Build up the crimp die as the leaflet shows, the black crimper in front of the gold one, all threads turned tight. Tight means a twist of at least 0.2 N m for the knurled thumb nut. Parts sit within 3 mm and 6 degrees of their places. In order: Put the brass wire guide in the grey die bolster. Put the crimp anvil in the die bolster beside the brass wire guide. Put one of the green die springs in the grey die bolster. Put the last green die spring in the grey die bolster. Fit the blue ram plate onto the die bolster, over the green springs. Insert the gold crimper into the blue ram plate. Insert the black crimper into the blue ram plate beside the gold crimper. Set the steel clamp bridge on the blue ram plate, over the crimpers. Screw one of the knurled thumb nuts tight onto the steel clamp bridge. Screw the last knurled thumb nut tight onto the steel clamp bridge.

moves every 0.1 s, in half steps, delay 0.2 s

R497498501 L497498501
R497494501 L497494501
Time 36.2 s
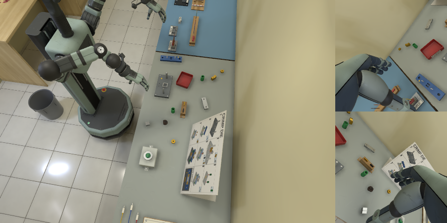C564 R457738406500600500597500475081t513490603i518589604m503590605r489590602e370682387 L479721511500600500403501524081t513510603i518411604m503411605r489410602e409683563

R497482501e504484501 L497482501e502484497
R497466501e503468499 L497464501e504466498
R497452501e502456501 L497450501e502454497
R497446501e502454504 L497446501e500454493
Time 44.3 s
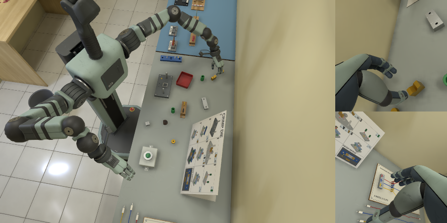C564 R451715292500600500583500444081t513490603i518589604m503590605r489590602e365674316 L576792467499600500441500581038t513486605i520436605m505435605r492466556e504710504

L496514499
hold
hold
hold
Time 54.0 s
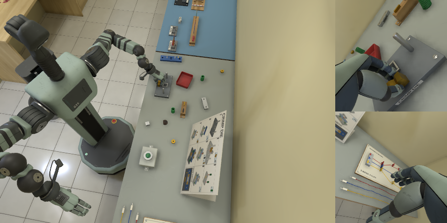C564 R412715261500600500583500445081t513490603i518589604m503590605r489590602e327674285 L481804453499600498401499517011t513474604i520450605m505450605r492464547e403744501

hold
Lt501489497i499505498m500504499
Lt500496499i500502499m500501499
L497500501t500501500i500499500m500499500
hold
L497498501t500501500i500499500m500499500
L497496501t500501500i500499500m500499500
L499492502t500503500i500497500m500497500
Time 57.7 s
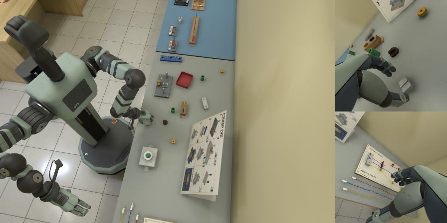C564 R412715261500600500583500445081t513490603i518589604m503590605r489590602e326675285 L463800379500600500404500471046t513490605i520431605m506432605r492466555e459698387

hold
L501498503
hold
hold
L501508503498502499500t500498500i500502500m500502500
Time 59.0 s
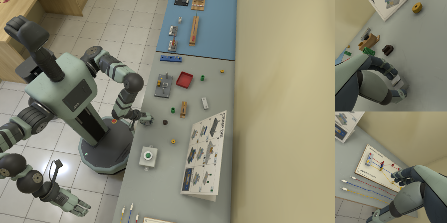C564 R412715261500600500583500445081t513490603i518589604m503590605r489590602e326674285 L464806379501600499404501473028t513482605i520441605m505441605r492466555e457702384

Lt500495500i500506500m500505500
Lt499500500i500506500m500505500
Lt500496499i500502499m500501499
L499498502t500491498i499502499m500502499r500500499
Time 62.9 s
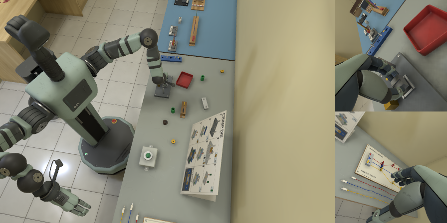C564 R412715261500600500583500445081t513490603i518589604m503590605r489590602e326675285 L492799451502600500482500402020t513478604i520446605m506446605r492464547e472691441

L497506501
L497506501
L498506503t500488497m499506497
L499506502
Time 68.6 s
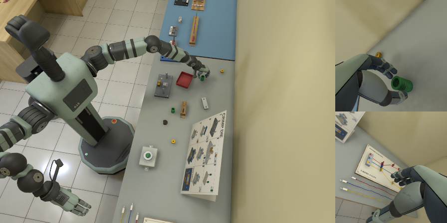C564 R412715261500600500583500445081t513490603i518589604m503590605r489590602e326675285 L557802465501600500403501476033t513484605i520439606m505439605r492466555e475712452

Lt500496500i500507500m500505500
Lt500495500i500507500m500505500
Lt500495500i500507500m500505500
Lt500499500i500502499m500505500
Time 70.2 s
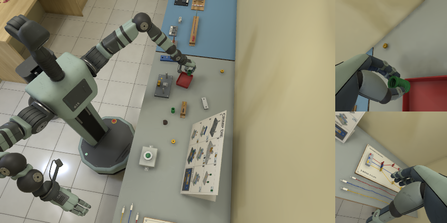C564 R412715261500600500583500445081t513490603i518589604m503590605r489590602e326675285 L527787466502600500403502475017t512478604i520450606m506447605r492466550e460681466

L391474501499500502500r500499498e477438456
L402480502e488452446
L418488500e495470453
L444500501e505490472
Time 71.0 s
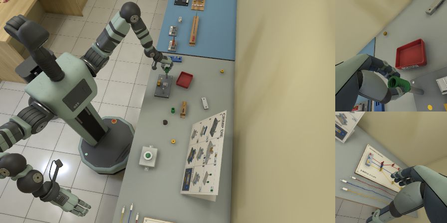C564 R412715261500600500583500445081t513490603i518589604m503590605r489590602e326675285 L494782467501600500403501475017t513478604i520450606m506447605r492464547e454667456

hold
hold
hold
L499500502
L501500503
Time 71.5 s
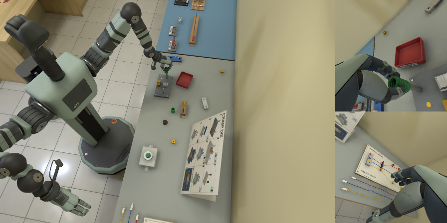C564 R412715261500600500583500445081t513490603i518589604m503590605r489590602e326674285 L494782467501600500403501476017t513478604i520450606m506447605r492464546e454667456

hold
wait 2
L498500499497500498500
L498502499
L498504499497500498500
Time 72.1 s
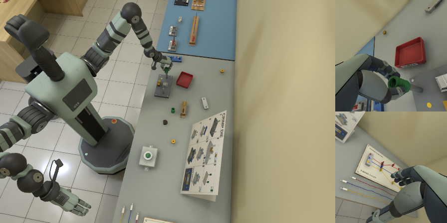C564 R412715261500600500583500445081t513490603i518589604m503590605r489590602e326674285 L494783467501600500403501476017t513478604i520450606m506447605r492464546e454667457

L497506501
L497508501
L497508501
L497510501
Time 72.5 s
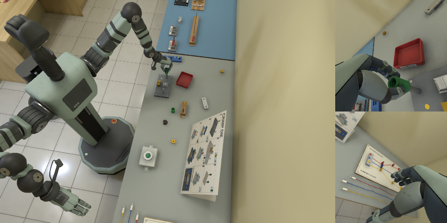C564 R412715261500600500583500445081t513490603i518589604m503590605r489590602e326674285 L494784466502600498403501476017t513478604i520450606m506447605r492464546e455669458

L497516501
L499526502
L499536502
L497540501
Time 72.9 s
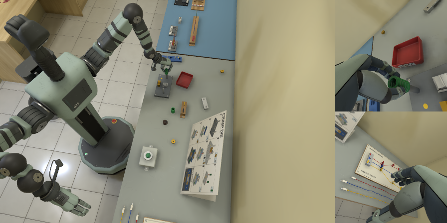C564 R412715261500600500583500445081t513490603i518589604m503590605r489590602e326674285 L494787466502600498403501476017t513478604i520450606m506447605r492464546e457672460

L497540501
L497536501
L497528501
L498520499
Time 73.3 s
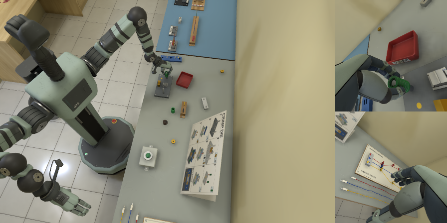C564 R412715261500600500583500445081t513490603i518589604m503590605r489590602e326674285 L494796467502600498403501476017t513478604i520450606m506447605r492464546e461680463

L497514501
hold
hold
hold
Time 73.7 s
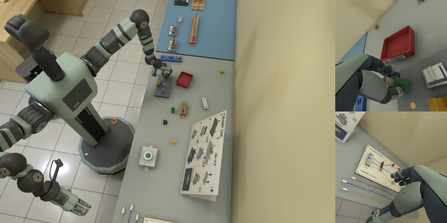C564 R412715261500600500583500445081t513490603i518589604m503590605r489590602e326674285 L494800466502600498403502476017t513478604i520450606m506447605r492464546e462683465

Lt501491498i499505499m500504499
Lt500497500i500502500m500501500
L497498501t500501500i500499500m500499500
hold
L498496499t500501500m500499500
L500494500t500501500i500499500m500499500
L499486502t500503500i500497500m500497500
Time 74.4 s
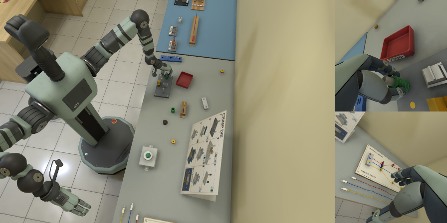C564 R412715261500600500583500445081t513490603i518589604m503590605r489590602e326674285 L494800466502600498403501476020t513480605i521448606m506446605r492464546e462683465

L497476501t500506500i500492500m500493500r500501503
L497466501t500508500i499487500m500491500r500502505
L499460497501502498500t500510500i499486499m500489500r500502507
L502460475500512500500i499490499m500491500
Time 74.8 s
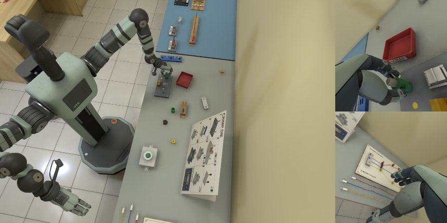C564 R412715261500600500583500445081t513490603i518589604m503590605r489590602e326674285 L494795466502600498403501476032t513485605i521441606m506439605r492465549e460679463

L506460451500524500500t500504500r500500504
L510470425500534500500t500501500i500498500
L514480408503542499500t500499500
L515490399503548499500
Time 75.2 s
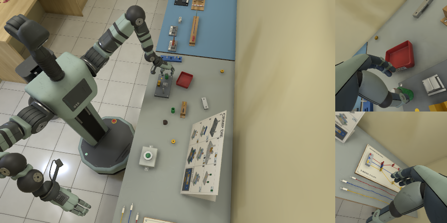C564 R412715261500600500583500445081t513490603i518589604m503590605r489590602e326674285 L496788457502600498400502490048t512492605i520431605m506431605r492466555e458672457

L515494399501548498500
L515496399500548500500
L514498401500548500500
L514502401500546500500
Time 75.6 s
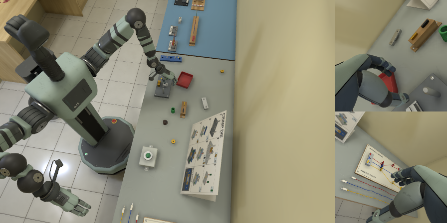C564 R412715261500600500583500445081t513490603i518589604m503590605r489590602e326674285 L499786435502600499403502525047t512491605i520431605m506431605r492466555e460671450

L514506401500546500500
L514512404502546501500
L514520411502544501500
L510528427500534500500
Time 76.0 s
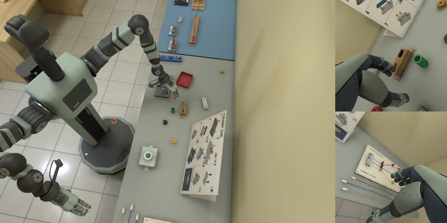C564 R412715261500600500583500445081t513490603i518589604m503590605r489590602e326674285 L502788414501600500417501556047t512491605i520431605m506431605r492466555e464674441

L507532447498526499500
L503530471498516499500
L501524488
L499514497
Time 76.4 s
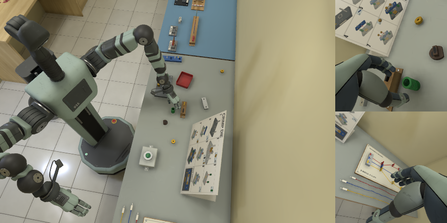C564 R412715261500600500583500445081t513490603i518589604m503590605r489590602e326674285 L504794402501600500430501572047t512491605i520431605m506431605r492466555e469681434

L497504501500500500500
hold
hold
L501508503t500498500i500502500m500502500
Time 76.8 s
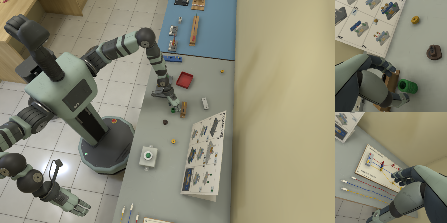C564 R412715261500600500583500445081t513490603i518589604m503590605r489590602e326674285 L504796401501600500431501572047t512491605i520431605m506431605r492466555e470683434

L501518503t500495500i500505500m500505500
L501524503
L501524503t500496500i500505500m500505500
L499522502t500496500i500505500m500505500
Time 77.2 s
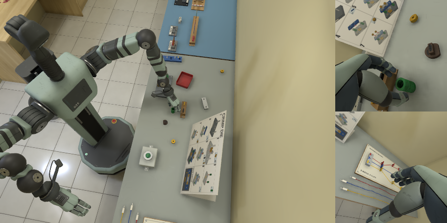C564 R412715261500600500583500445081t513490603i518589604m503590605r489590602e326674285 L504799401501600500431501572040t513487605i520435605m506434605r492466555e471686434

L497516501t500496500i500505500m500505500
L499510502t500496500i500505500m500505500
Lt500495500i500505500m500505500
L499502502t500495500i500505500m500505500
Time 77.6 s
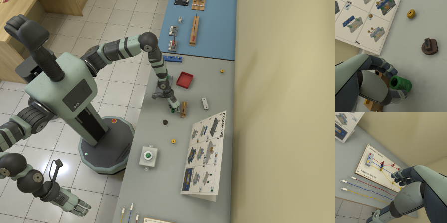C564 R412715261500600500583500445081t513490603i518589604m503590605r489590602e326674285 L504803402501600500431501572030t513483605i520441605m506440605r492466555e473689433

Lt500495500i500505500m500505500
Lt500495500i500505500m500505500
Lt500499500i500501500m500505500
L499496502t500496499i500501499m500501499
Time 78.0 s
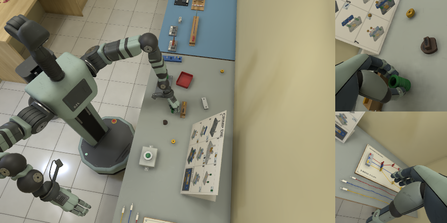C564 R412715261500600500583500445081t513490603i518589604m503590605r489590602e326674285 L505804402501600500431501572020t513479605i520446606m506446606r492466555e473690433

L499490502t501491498i500503499m499502499r500500499
L498482503t501488497i499505499m499503498r500500497
L492462512t501491497i499504499
L486446524i499505499m500505498
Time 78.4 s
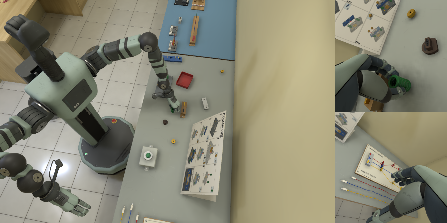C564 R412715261500600500583500445081t513490603i518589604m503590605r489590602e326674285 L505802402501600500431500572019t513477605i520446605m505446606r492466554e472688433

L475442548t500492498r500500498
L466448569499500502500r500500498
L462456578t500490498i499506498m500506498r500500498
L464460579t500488497r500500498
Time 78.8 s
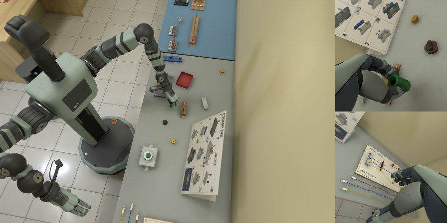C564 R412715261500600500583500445081t513490603i518589604m503590605r489590602e326675285 L500791411501600500431501572018t513477604i520446605m505446605r492466551e466678441

L465462578t501488497r500500498
L465464573r500499498e459470550
L468474563
L473484551r500499499
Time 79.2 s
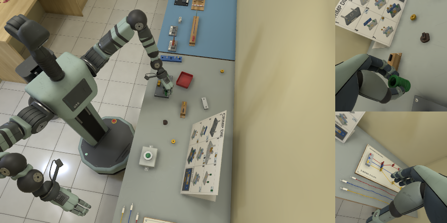C564 R412715261500600500583500445081t513490603i518589604m503590605r489590602e326675285 L493783427500600500431500572018t512477604i520447605m505447605r492466549e458670453

L483498537
L491508520
L496508509r500499499
hold
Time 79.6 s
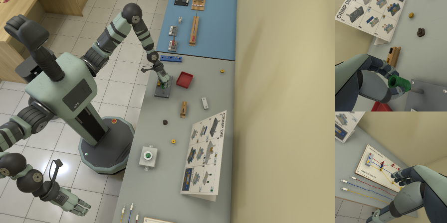C564 R412715261500600500583500445081t513490603i518589604m503590605r489590602e326675285 L489782435500600500431500572018t513477604i520447605m505447605r492465548e455670458

hold
hold
L498500499497500501500
L497502498494500501500
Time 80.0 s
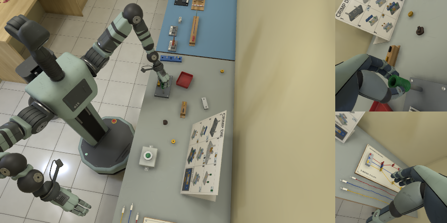C564 R412715261500600500583500445081t513490603i518589604m503590605r489590602e326675285 L489783435500600500431500572018t513477604i520447605m505447605r492464547e456670458

L497506501
L499506502
L497506501
L497508501
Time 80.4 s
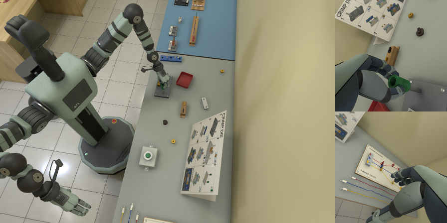C564 R412715261500600500583500445081t513490603i518589604m503590605r489590602e326675285 L489784435500600498431501572018t513477604i520447605m505447605r492464547e456671460

L497512501
L499516502
L497526501
L497534501
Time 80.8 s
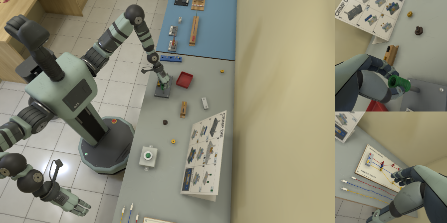C564 R412715261500600500583500445081t513490603i518589604m503590605r489590602e326675285 L489787435500600498431501572018t513477604i520447605m505447605r492464547e458674461

L499540502
L499542502
L497536501
L497528501
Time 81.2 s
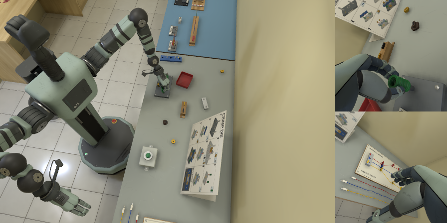C564 R412715261500600500583500445081t513490603i518589604m503590605r489590602e326675285 L489795435499600498431501572018t513477604i520447605m505447605r492464547e461682463

L497520501
L499512502
L498506499
hold
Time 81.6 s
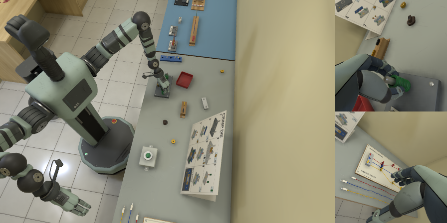C564 R412715261500600500583500445081t513490603i518589604m503590605r489590602e326675285 L489800435499600498431501572018t513477604i520447605m505447605r492464547e463686465

hold
L499500502
Lt500491498i499504499m500504498
Lt500497500i500501500m500502500
Lt500501500i500499500m500499500
L497498501
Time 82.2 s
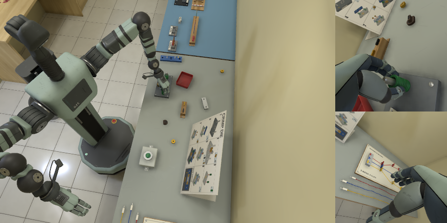C564 R412715261500600500583500445081t513490603i518589604m503590605r489590602e326675285 L489800435500600498431501572018t513477604i520447605m505447605r492464547e463687465

L497496501t500501500i500499500m500499500
L499496502i500499500m500499500
L499494502t500503500i500497500m500497500
L499486502t500506500i500493500m500492500r500501502
